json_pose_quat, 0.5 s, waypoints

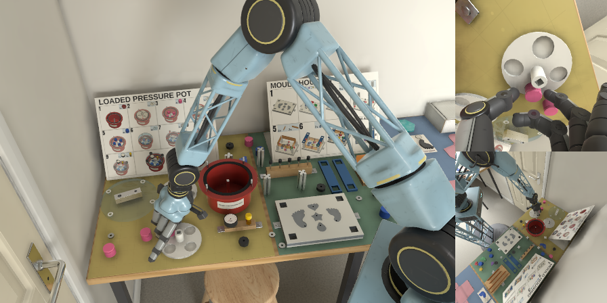R 736 -11 36, 26 6 -96, -1 100 6, 47, tips 0 -35 175, 30 127 155, 0 35 178, -30 -20 143. Camera 137 536 974, 43 -64 -64, -85 -53 -4
{"arm": {"position": [0.736, -0.011, 0.036], "rotation": [0.130, -0.003, 0.991, 0.029], "gripper": 0.047, "thumb": [0.000, -0.035, 0.175], "index": [0.030, 0.127, 0.155], "middle": [0.000, 0.035, 0.178], "ring": [-0.030, -0.020, 0.143]}}

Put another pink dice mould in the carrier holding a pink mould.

{"arm": {"position": [0.736, -0.011, 0.060], "gripper": 0.044, "thumb": [0.000, -0.035, 0.176], "middle": [0.000, 0.032, 0.178], "ring": [-0.030, -0.020, 0.142]}}
